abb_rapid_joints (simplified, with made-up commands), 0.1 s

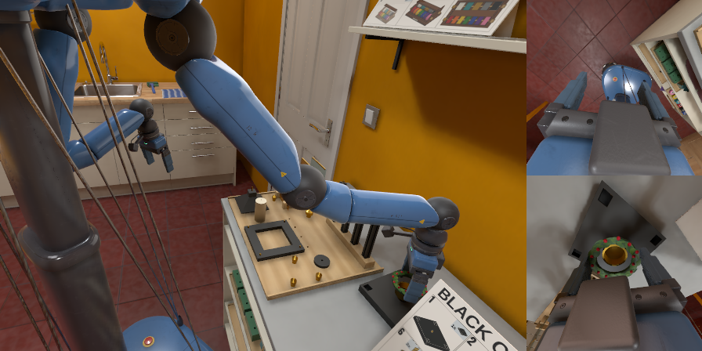R joints 52 35 53 0 -88 20, 416 -654 85, 0 0 -100, -95 -30 0, 89. L joints 6 -27 138 0 -99 0, 302 239 157, 21 2 -98, 10 -99 0, 94. Torso joints 831. Base. Camera -258 -640 671, 72 51 -48, 60 -79 6
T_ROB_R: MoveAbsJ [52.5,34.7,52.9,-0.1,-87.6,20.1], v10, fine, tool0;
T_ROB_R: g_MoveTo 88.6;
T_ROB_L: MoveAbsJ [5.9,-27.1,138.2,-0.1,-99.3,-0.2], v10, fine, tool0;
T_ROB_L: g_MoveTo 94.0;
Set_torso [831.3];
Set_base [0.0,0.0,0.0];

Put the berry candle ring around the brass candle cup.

T_ROB_R: MoveAbsJ [52.5,35.1,49.7,-0.1,-84.7,20.1], v150, fine, tool0;
T_ROB_R: g_MoveTo 78.7;
Set_base [0.1,0.1,0.0];
